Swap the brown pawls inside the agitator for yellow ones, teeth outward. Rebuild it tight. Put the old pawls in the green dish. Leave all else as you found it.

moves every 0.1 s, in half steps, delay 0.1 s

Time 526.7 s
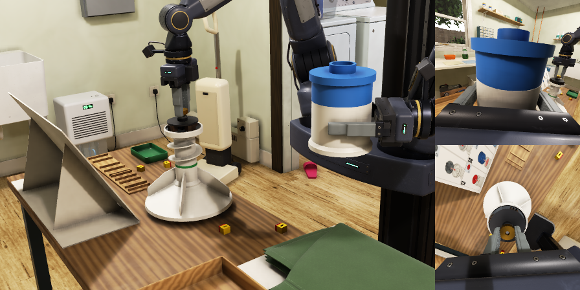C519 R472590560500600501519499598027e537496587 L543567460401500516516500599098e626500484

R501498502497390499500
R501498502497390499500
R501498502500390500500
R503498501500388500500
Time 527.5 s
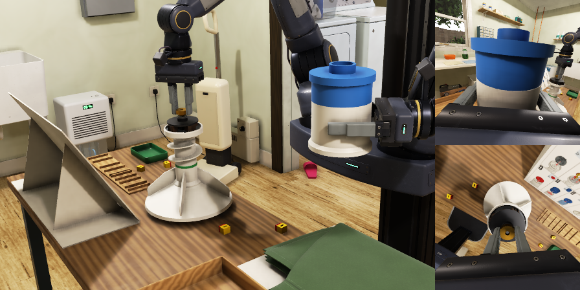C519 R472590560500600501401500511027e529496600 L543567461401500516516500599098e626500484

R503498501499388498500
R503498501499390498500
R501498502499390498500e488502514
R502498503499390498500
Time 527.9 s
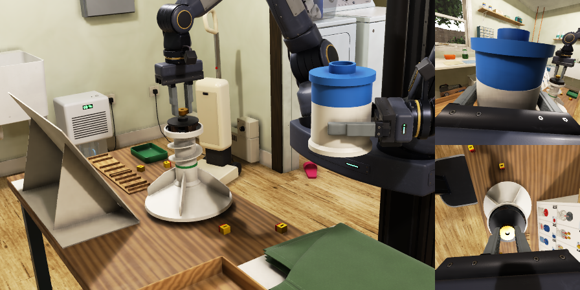C519 R472590560500600500425500434027e526496605 L543567461401500516516500599098e626500484

R504498502500390500500
R504498502500388500500
R501498502499388498500
R501498502499396498500
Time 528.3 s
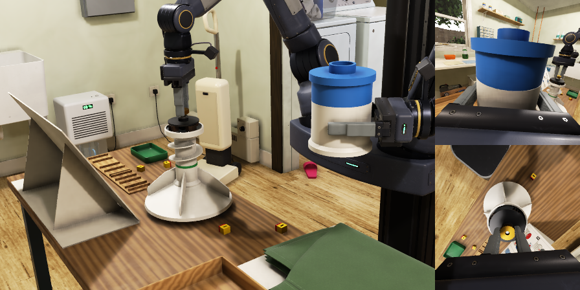C519 R472590560500600500497500400027e523497609 L543567461401500516516500599098e626500484

R501498502500434500500
R503498501500474500500
hold
hold
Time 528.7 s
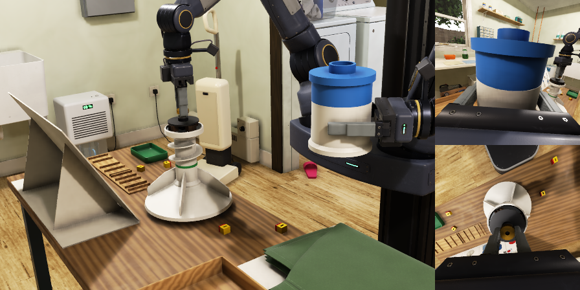C519 R472590560500600500527500404027e522498610 L543567461401500516516500599098e626500484

R501498502500500500510
hold
hold
hold
R502498503500508500500
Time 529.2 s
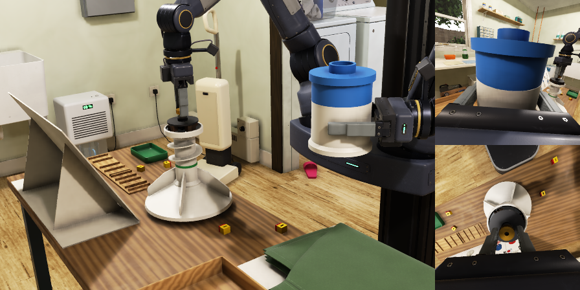C519 R472589559500600501527501404037e522498610 L543567461401500516516500599098e626500484

R502500503500546500500
R501500502498586501500
R501500502498608501500e515494479
R501498502500610500500
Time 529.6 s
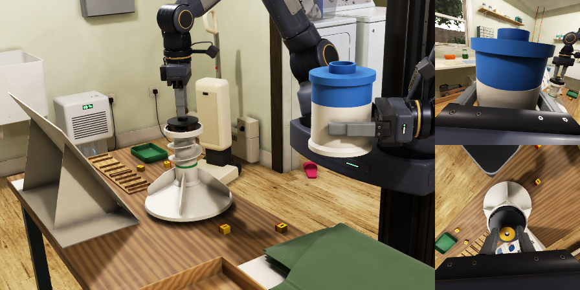C519 R472590560500600500474500403037e524497608 L543567461401500516516500599098e626500484

R501498502500610500500
R501498502500612500500
R502500503500610500500
R501500502500610500500
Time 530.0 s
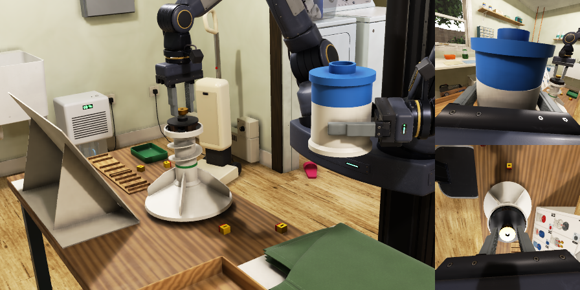C519 R472590560500600500412500453037e527496604 L543567461401500516516500599098e626500484

R501498502500610500500
R501498502500610500500e516498472
R501498502500610500500
R501498502500612500500
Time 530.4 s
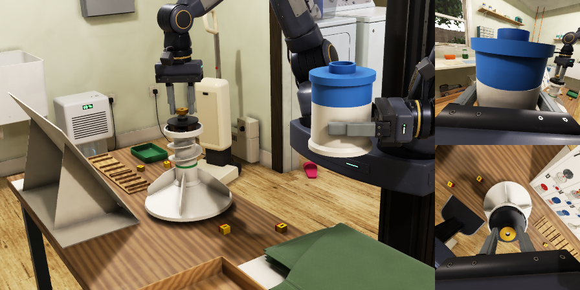C519 R472590560500600500405500533037e530495599 L543567461401500516516500599098e626500484

R502500503500612500500
R501500502500610500500
R501498502500610500500e519500465
R501498502500610500500
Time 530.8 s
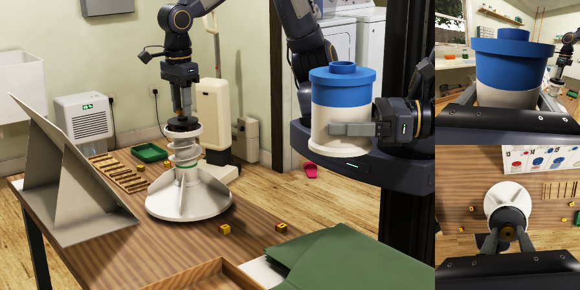C519 R472590560500600500461500592037e534495593 L543567461401500516516500599098e626500484

R501500502500608500500
R502500503500610500500
R502498503498610501500e522508459
R501500502500612500500
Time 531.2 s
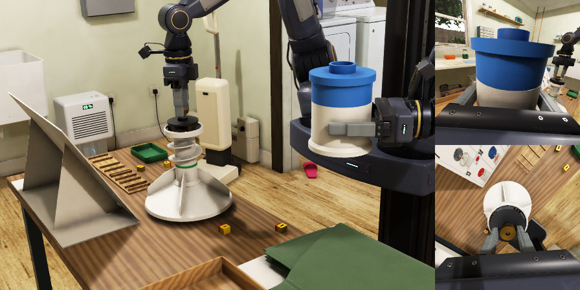C519 R472590560500600500541500591037e538496585 L543567461401500516516500599098e626500484

R501500502500610500500
R501498502500610500500
R502498503500610500500
R499500503500608500500
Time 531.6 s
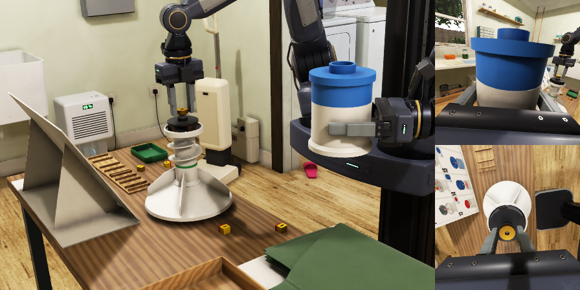C519 R472589560500600500595500532037e542499576 L543567460401500516516500599098e626500484

R501500502500610500500
R499500503500604500463
R501498502500568500500
R502498503500528500500
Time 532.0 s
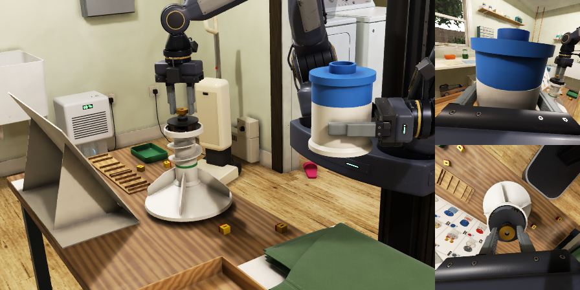C519 R472590559500600500593500464037e545503568 L543567460401500516516500599098e626500484

R502500503500508500500
hold
hold
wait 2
R502500503500454500500e496494512
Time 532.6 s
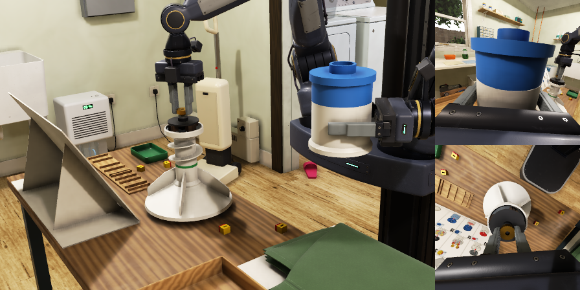C519 R472589560500600500592500460027e545503567 L543567460401500516516500599098e626500484

R502500503500408500500
R499500503500388500500
R499500503500388500500
R499500503500390500500
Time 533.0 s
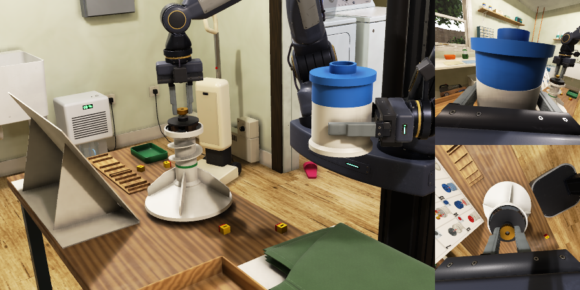C519 R472589560500600501594500533027e542499576 L543567460401500516516500599098e626500484

R501500502498390501500
R501500502498388501500
R501500502500388500500e481490538
R499500503500390500500
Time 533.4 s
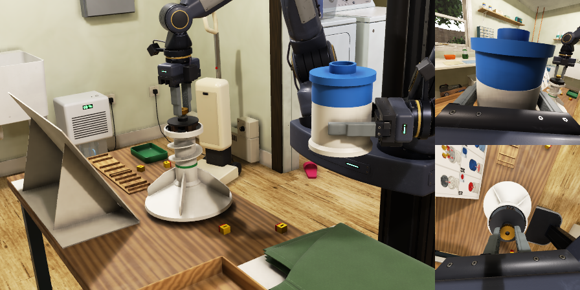C519 R472589560500600501539499592027e538496585 L543567461401500516516500599098e626500484

R501500502499388498500
R501500502497390499500
R501500502498388501500
R501500502500390500500e485500525
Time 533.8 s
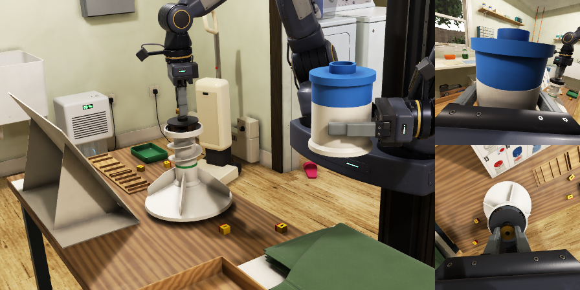C519 R472589560500600500459499591027e533495594 L543567461401500516516500599098e626500484

R501500502499390498500
R501500502499390498500
R501500502497386499500
R501500502499388498500
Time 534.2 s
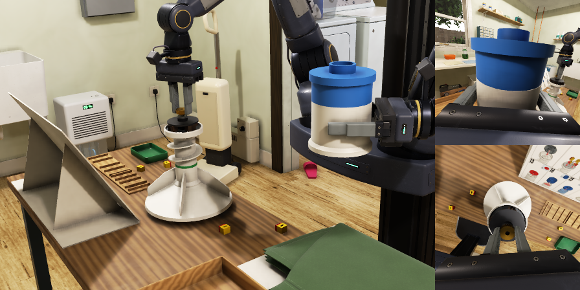C519 R472589560500600500405500530027e530495600 L543567461401500516516500599098e626500484

R503500501500390500500
R503500501500388500500e489504516
R501500502499388498500
R501500502499388498500
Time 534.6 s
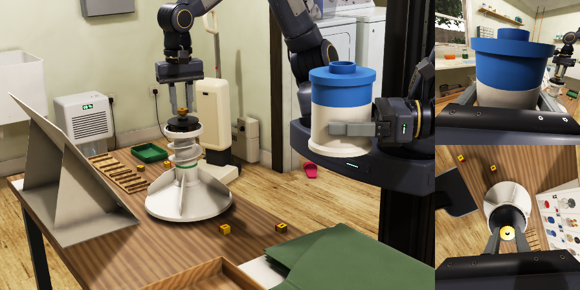C519 R472589560500600500413500451027e527496604 L543567461401500516516500599098e626500484

R501500502499388498500
R504500502500390500500
R504500502500388500500
R502500503500388500500
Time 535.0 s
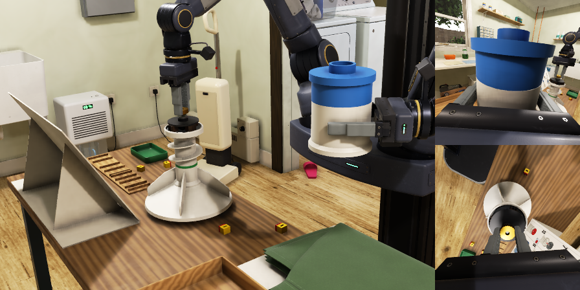C519 R472589560500600500478500402027e524497609 L543567461401500516516500599098e626500484

R501500502499398498500e489504509
R501500502499436498500
hold
R501500502500496500500
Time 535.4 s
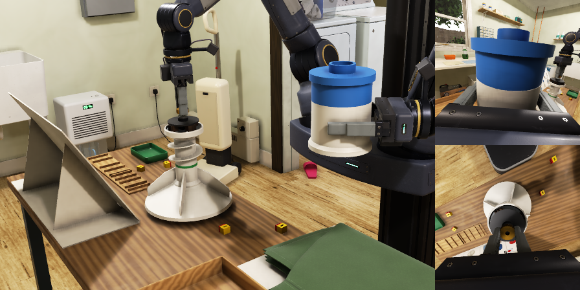C519 R472589560500600500527500404027e523498610 L543567461401500516516500599098e626500484

hold
R501500502500500500510
hold
hold
hold
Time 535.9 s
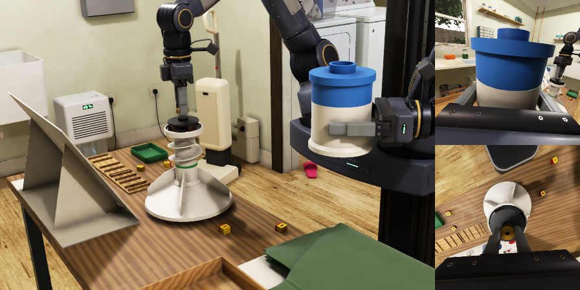C519 R472589560500600500527500404035e523498610 L543567461401500516516500599098e626500484

hold
hold
R502498503500508500500
R502498503500546500500
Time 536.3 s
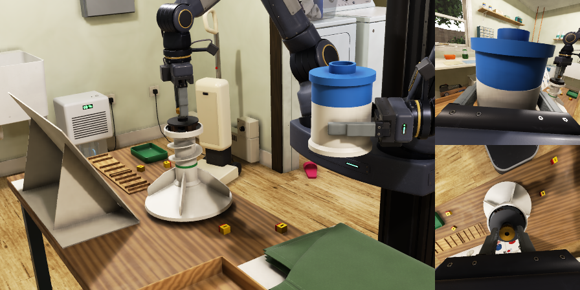C519 R472589560500600500525500403037e523498610 L543567461401500516516500599098e626500484

R501500502500586500500
R502500499500606500500
R501498502500612500500
R501498502500612500500
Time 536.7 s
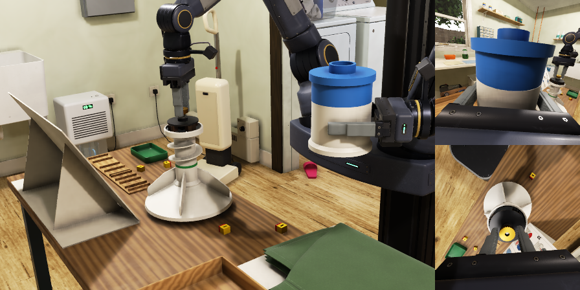C519 R472589560500600500455500411037e525497607 L543567460401500516516500599098e626500484

R501498502500610500500
R501498502500612500500e516494476
R501500502500610500500
R503500501500610500500
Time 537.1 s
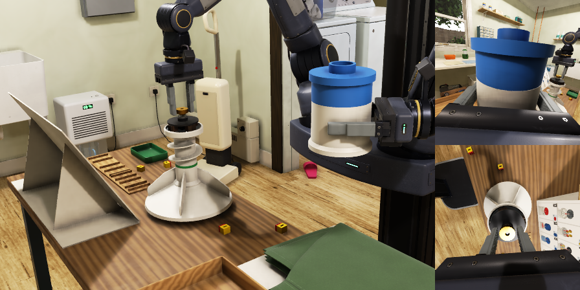C519 R472589560500600500404500473037e528496603 L543567461401500516516500599098e626500484

R501500502500610500500
R502498503500610500500
R502498503500612500500
R501498502500610500500e518500468
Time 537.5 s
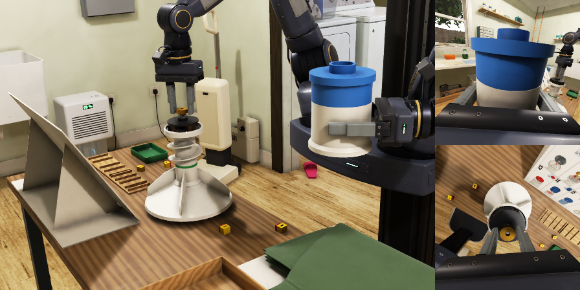C519 R472589560500600500415500552037e531495599 L543567461401500516516500599098e626500484

R501500502500610500500
R501500502500610500500
R501500502500608500500
R501498502500612500500
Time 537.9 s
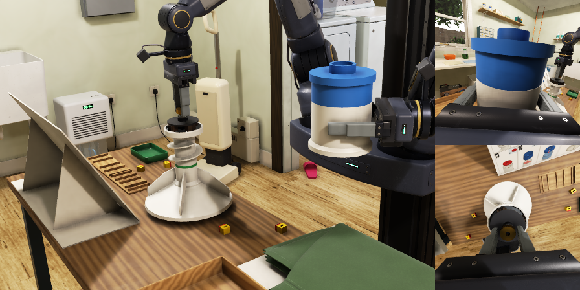C519 R472590560500600500481500598037e535495592 L543567461401500516516500599098e626500484

R501498502500610500500e520506460
R501500502500610500500
R501500502500608500500
R502498503500610500500
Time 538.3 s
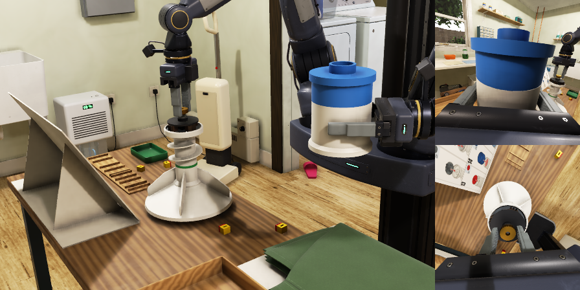C519 R472590560500600500558500581037e539497583 L543567460401500516516500599098e626500485

R502498503500610500500
R501500502500610500500e520518448
R499500503500612500500
R501500502500612500500
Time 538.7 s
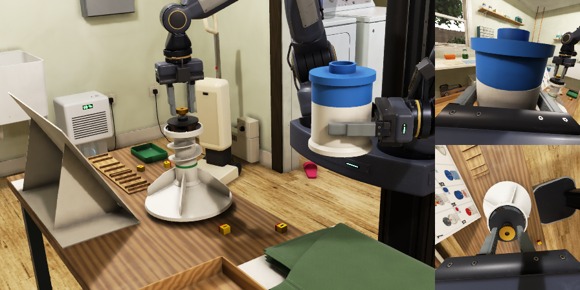C519 R472589560500600500599500513037e543500573 L543567460401500516516500599098e626500484

R502500503500606500463
R502498503500570500500
R499498503500530500500
hold
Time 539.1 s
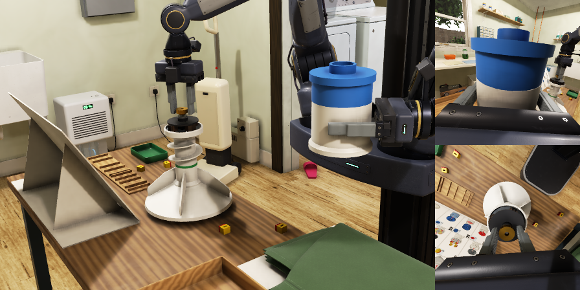C519 R472589560500600500592500461029e545503567 L543567460401500516516500599098e626500484

hold
R502500503
hold
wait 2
R502500503500454500500
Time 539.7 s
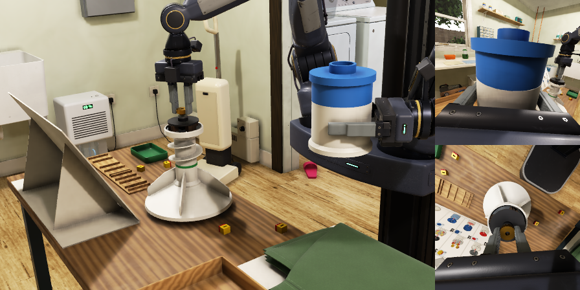C519 R472589560500600500592500460027e545503567 L543567460401500516516500599098e626500484

R502500503500408500500
R500500504500390500500
R499500503500390500500e482484539
R501500502500388500500
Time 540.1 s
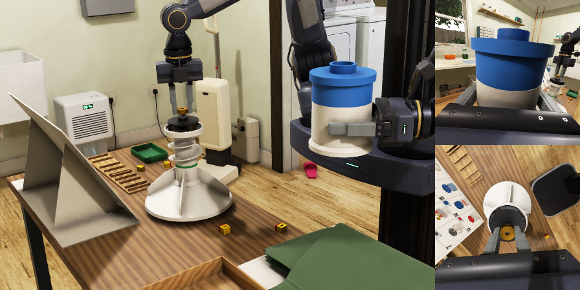C519 R472589560500600500594500533027e542499576 L543567461401500516516500599098e626500484

R501500502500388500500
R499500503498392501500
R499500503497388499500
R501500502500386500500
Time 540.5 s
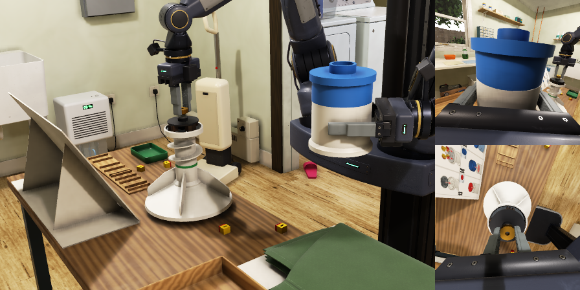C519 R472589560500600500539500592027e537496586 L543567460401500516516500599098e626500484

R501500502500388500500
R501500502499390498500e483498529
R501500502499390498500
R501500502499388498500
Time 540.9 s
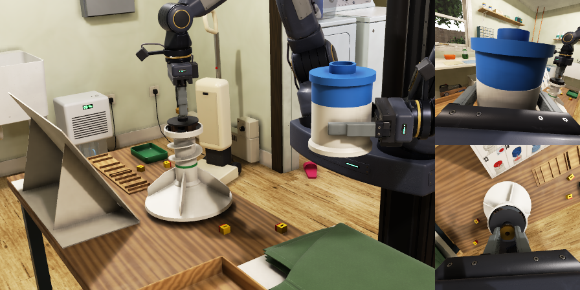C519 R472589560500600501458499591027e534495593 L543567460401500516516500599098e626500484

R501500502497390499500
R501500502499390498500
R503500501500390500500
R503500501500390500500
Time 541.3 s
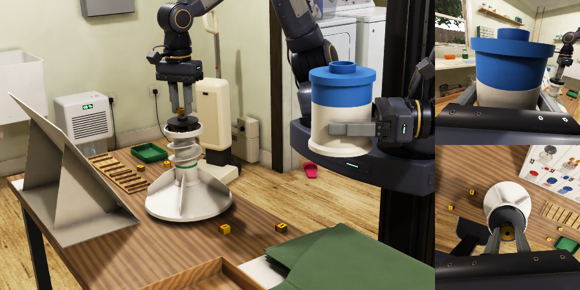C519 R472589560500600500405500531027e530495600 L543567461401500516516500599098e626500484

R502500503499388498500e485502518
R501500502499388498500
R501500502500390500500
R501500502500390500500
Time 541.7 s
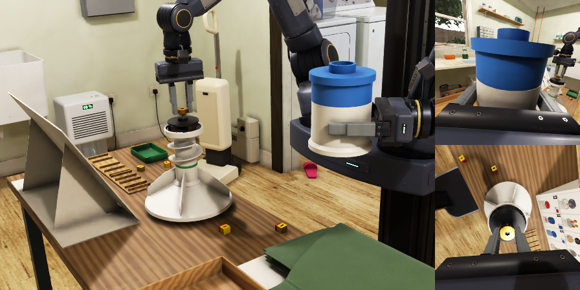C519 R472589560500600500413500452027e527496604 L543567461401500516516500599098e626500484

R501500502500386500500
R501500502500388500500
R502500503499388498500
R502500503499388498500e489506513
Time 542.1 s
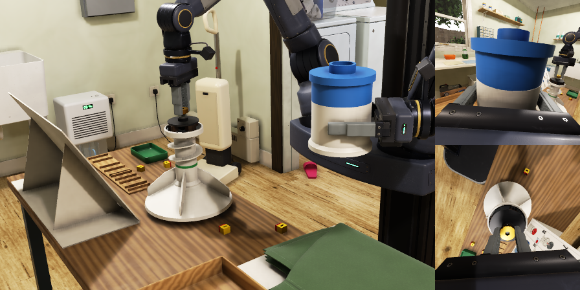C519 R472589560500600501477501403027e524497609 L543567461401500516516500599098e626500484

R501500502498396501500
R501498502498432501500
R501496502500476500500
R501494502
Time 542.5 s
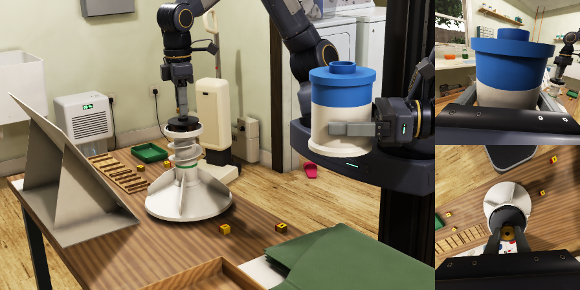C519 R472589560500600500527500404027e523498611 L543567461401500516516500599098e626500484

hold
R501496502
hold
hold
hold
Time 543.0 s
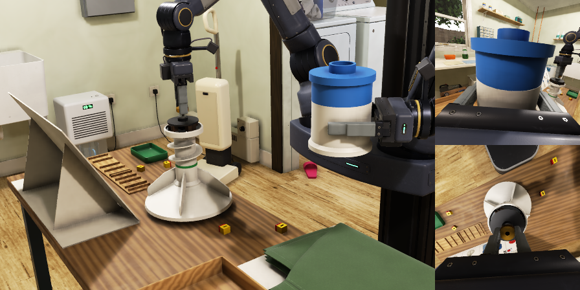C519 R472588560500600500527500404027e523498610 L543567461401500516516500599098e626500484

R504478500
R513462494500506500500
R540468478500530500500
R568488461500558500500
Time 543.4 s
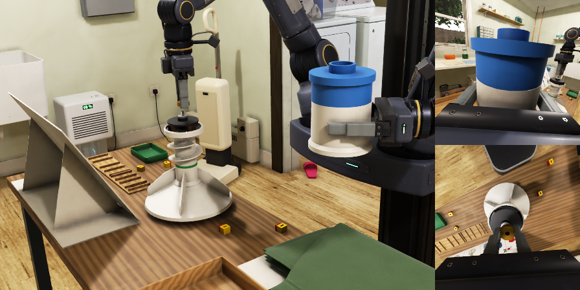C519 R476583557500600500517500402027e526496611 L543567461401500516516500599098e626500484

R587500447500574500500
R596506439500582500500
R592524444500586500500
R578546455499584498500
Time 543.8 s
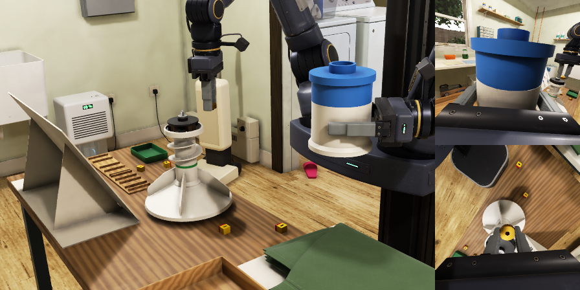C519 R495586545499600501460500408027e532493606 L543567460401500516516500599098e626500484

R556572466499582498500e512504443
R541596475500582500500e507510428
R532612483500580500500e500520418
R528620488498580501500
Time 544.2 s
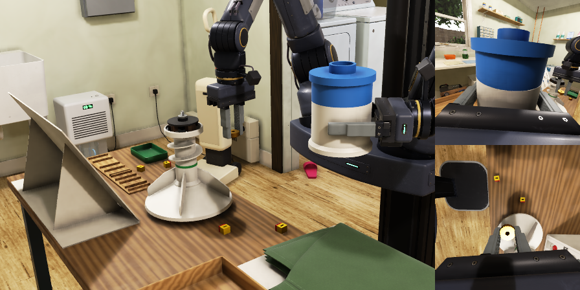C519 R505605538500600501415501448027e533496591 L543567460401500516516500599098e626500484

R525626487498582501500
R525626487500584500500
R525624487500584500500
R523620488498578501500
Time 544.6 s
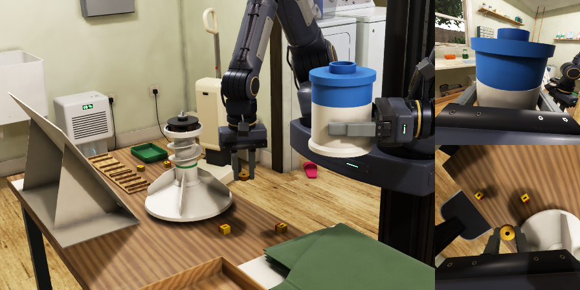C519 R510633535500600501400500507027e532507569 L543567460401500516516500599098e626500484

R516606492498552501500
R508586498498524501500
R503560501
R501532502
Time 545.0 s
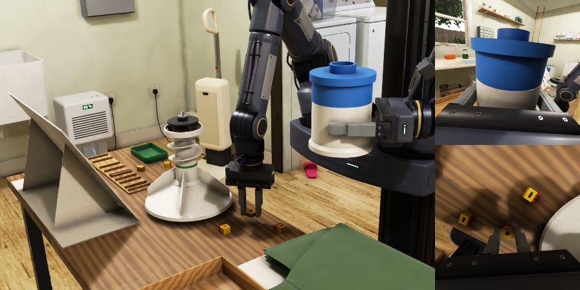C519 R512652534500600501405499531027e530520556 L543567460401500516516500599098e626500484

R501512502499500498500
hold
hold
R501500502500500500515
